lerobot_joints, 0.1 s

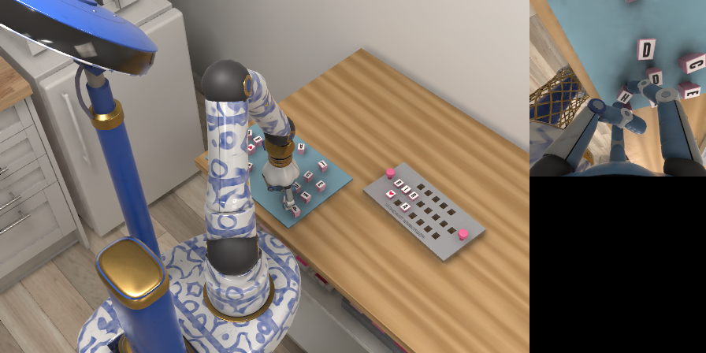R joints -51 26 -22 132 23 26 58, 348 175 39, 0 0 -100, 66 -75 0, 36, tips 0 29 102, 21 12 147, -22 12 147. Torso joints 582. Base. Camera -415 -717 1513, 40 50 -76, 75 -66 -5
{"j1.pos": -50.9, "j2.pos": 26.5, "j3.pos": -22.2, "j4.pos": 131.6, "j5.pos": 23.4, "j6.pos": 25.6, "j7.pos": 58.0, "grip.pos": 25, "thumb_x.pos": 0.0, "thumb_y.pos": 28.8, "thumb_z.pos": 102.1, "index_x.pos": 21.4, "index_y.pos": 12.5, "index_z.pos": 146.8, "middle_x.pos": -21.6, "middle_y.pos": 12.0, "middle_z.pos": 146.8, "t1.pos": 581.7, "forward.pos": 0.0, "left.pos": 0.0, "turn_left.pos": 0.0}

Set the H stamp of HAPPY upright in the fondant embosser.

{"j1.pos": -50.9, "j2.pos": 26.5, "j3.pos": -22.2, "j4.pos": 131.6, "j5.pos": 23.4, "j6.pos": 25.6, "j7.pos": 58.0, "grip.pos": 24, "thumb_x.pos": 0.0, "thumb_y.pos": 28.2, "thumb_z.pos": 101.5, "index_x.pos": 19.4, "index_y.pos": 11.5, "index_z.pos": 146.8, "middle_x.pos": -19.6, "middle_y.pos": 11.0, "middle_z.pos": 146.8, "t1.pos": 581.7, "forward.pos": 0.1, "left.pos": 0.0, "turn_left.pos": 0.0}
